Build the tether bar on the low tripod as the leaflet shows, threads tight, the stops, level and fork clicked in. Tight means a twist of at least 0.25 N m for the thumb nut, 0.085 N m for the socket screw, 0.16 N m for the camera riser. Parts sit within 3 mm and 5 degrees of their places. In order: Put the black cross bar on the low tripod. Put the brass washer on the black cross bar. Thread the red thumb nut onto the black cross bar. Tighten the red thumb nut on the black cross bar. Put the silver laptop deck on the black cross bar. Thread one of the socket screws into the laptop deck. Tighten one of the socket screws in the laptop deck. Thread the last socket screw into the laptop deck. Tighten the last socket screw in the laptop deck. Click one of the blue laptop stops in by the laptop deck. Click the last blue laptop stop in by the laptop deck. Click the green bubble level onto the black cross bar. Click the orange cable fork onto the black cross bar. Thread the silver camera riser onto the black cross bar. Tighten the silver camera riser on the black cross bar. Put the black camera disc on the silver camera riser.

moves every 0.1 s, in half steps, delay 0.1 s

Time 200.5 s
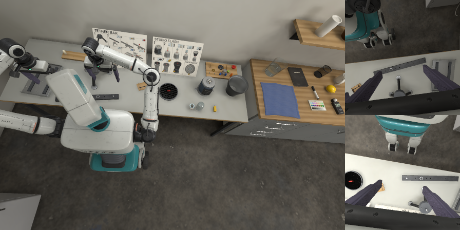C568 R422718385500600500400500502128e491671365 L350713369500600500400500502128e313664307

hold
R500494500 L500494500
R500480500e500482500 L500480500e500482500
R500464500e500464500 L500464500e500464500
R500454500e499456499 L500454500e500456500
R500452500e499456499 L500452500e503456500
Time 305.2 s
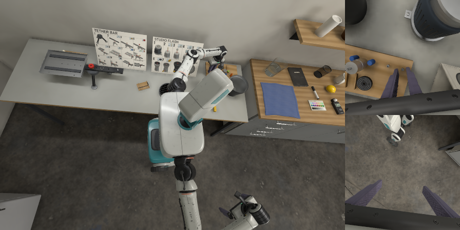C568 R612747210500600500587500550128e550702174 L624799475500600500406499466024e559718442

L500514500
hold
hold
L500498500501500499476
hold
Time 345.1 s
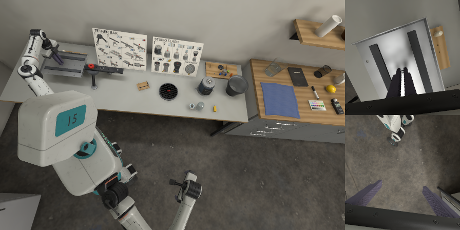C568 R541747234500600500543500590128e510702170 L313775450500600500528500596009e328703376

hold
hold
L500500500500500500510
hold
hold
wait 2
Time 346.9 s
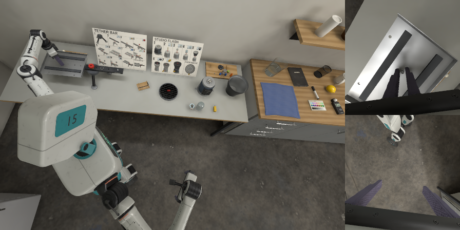C568 R541747234500600500543500590128e510702170 L313775449500600500434500575019e327702376

hold
hold
hold
hold
hold
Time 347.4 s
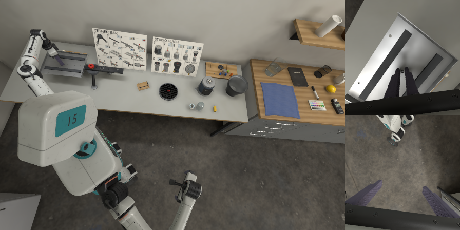C568 R541747234500600500543500590128e510702170 L313775450500600500434500575009e328702376

hold
hold
L499502499500536500500
L499502499500572500500
L499502499499586501500
L500502500499586501500
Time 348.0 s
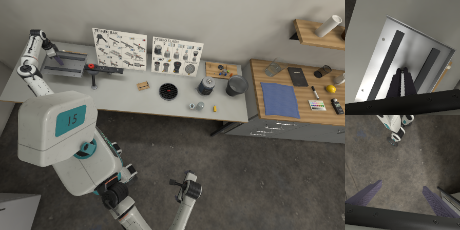C568 R541747234500600500543500590128e510702169 L313775450500600500464500593009e327702376

L500502500499586499500
L501502499499586499500
L501502499500586500500
L501500499500580500500
L501500499500550500500
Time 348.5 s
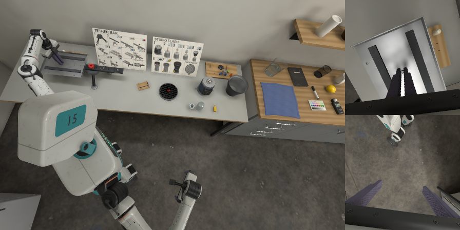C568 R541747234500600500543500590128e510702170 L313775450500600500535500594009e328702376

L499500499500518500500
hold
hold
L499500499499500501510
hold
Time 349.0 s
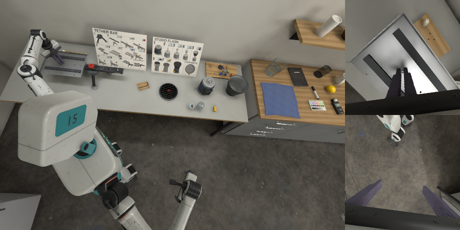C568 R541747234500600500543500590128e510702169 L313775450500600500555500583009e328702376

hold
L499502499500500500500
hold
L503502503
hold
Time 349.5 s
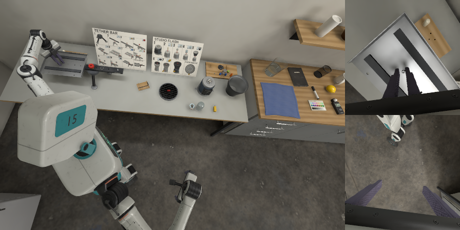C568 R541747234500600500543500590128e510702170 L313775449500600500555500583019e327702376

hold
L501478501
L507454507500496500500
L527448527500480500500
L552458547500462500500
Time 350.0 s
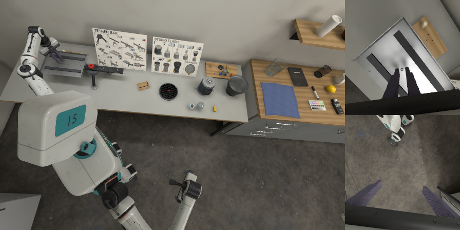C568 R541747234500600500543500590128e510702170 L316767452500600500550500587019e330702378

L579474550500448500500
L594484540499440501500
L600484516499442501500
L602484495500444500500
L598488472500448500500
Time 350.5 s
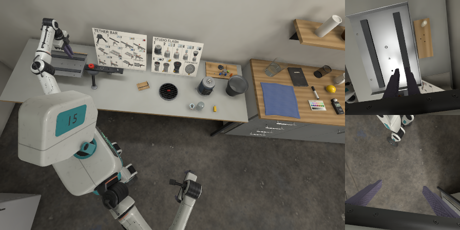C568 R541747234500600500543500590128e510702170 L341761459499600500500500600019e338704385

L596490458501454499504
L591490449500460497500
L583492445497464497505
L564494454497472497500
L545496466499482499500
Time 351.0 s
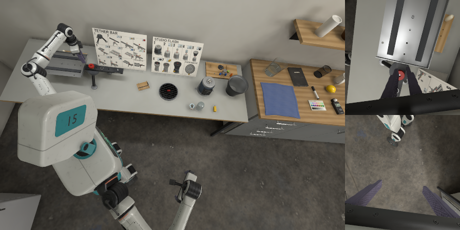C568 R541747234500600500543500590128e510702170 L363758446499600501464499593024e331701379

Re500498500 L524498482499490499500e499506499
hold
hold
hold
hold
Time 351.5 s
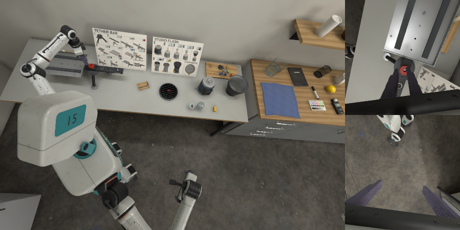C568 R541747234500600500543500590128e510702170 L366758444500600500460500592024e330702379

B504500497
B511500491
B520500485
B528499479
B535499474
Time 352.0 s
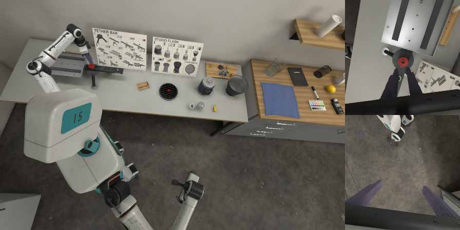C568 R546746233500600500547500588128e512702170 L380758450500600500464500593024e342702387

R501502499 L503500500 B541499469
B547499464
B552498459
B557497456
R501500499 L503500500 B562497453
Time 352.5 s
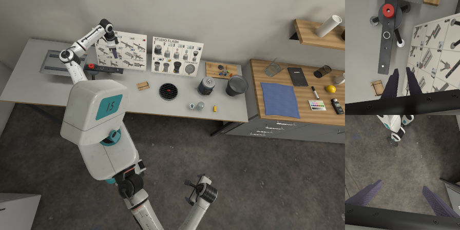C568 R562747229500600500559500581128e519702172 L429758468500600500478500597024e382702411

B565497450
B567497448
B569497447
B569497446
L501500499500502500500 B569496446
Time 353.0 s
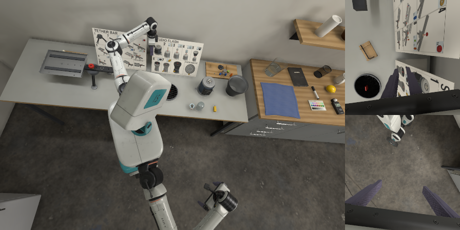C568 R583747220500600500574500567128e529702172 L501758481500600500498500600024e443702434

B568496447
B566497449
B563497452
B559498455
B555498458
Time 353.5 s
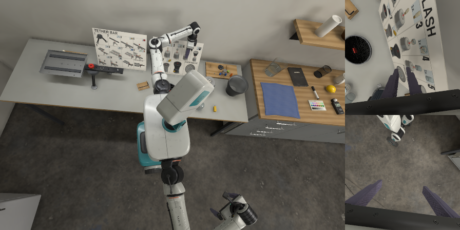C568 R601747207500600500586500552128e539702171 L571758479500600500518500598024e505702445

B549498461
L499500501 B543498466
L496498501 B537499472
R499500501 B530500477
B522500482
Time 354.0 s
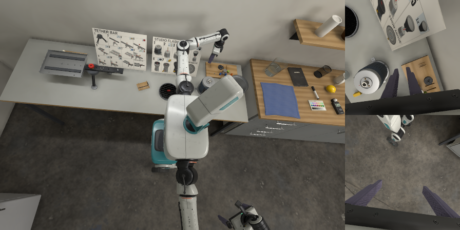C568 R611747198500600500591500542128e545702169 L612758472500600500529500596024e540702445

L497500500500498500500 B515500488
B507500495
hold
R499498501
hold
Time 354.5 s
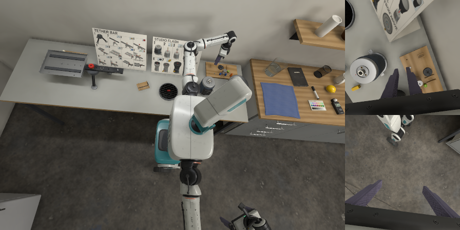C568 R613747196500600500592500539128e546702169 L622758469500600500531500595024e552702444

hold
hold
hold
L505508503500486500500
L512516505500470500500
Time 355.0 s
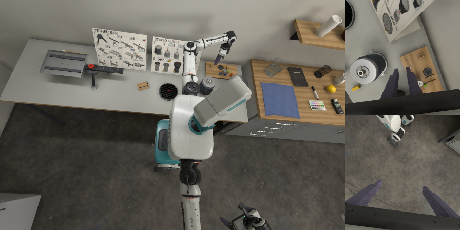C568 R613747196500600500592500539128e547702169 L622759469500600500527500596024e552702444

L519524507500456500500
L524530508500446500500
L526534509500440500500
L528536510500438500500
L528536510501436499500
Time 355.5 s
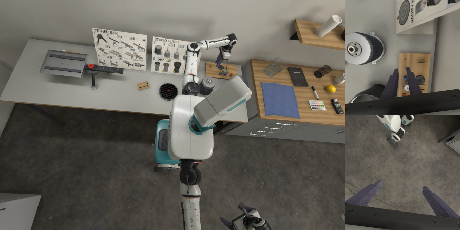C568 R613747196500600500592500539128e547702169 L628766471500600499482501598024e557703444

L528536510501436499500
L528540510500436500500
L528548510500440500500
L521564508501454499500
L512574505501470499500
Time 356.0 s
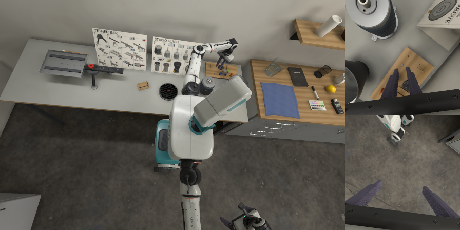C568 R613747196500600500592500539128e547702169 L635778474500600499430500572024e567706443

L507564502501486499500
L501544501
L500522500500500500500
hold
hold
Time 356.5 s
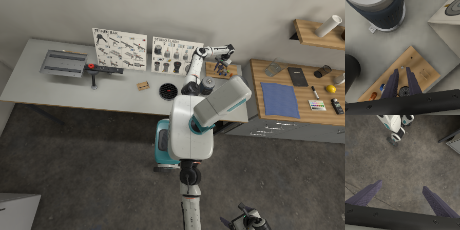C568 R613747196500600500592500539128e547702169 L636791474500600500424500564024e570710442

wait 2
L501514501
L501528501
L500536500
L501536499
L501532499
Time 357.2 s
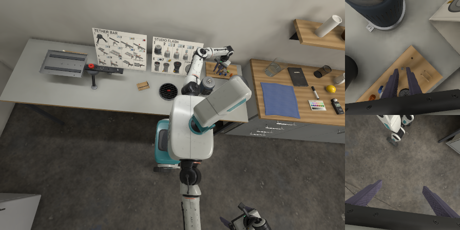C568 R613747196500600500592500539128e547702169 L637797474500600500424500565024e572712441

L499526501
L499516501
hold
hold
L501498499501500499476
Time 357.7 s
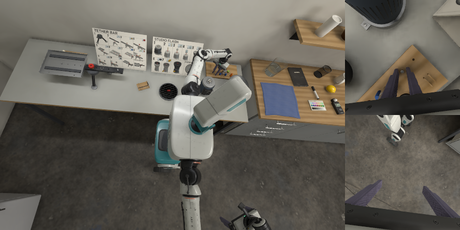C568 R613747196500600500592500539128e547702169 L637802474500600500424500565024e573713440

hold
hold
hold
hold
hold
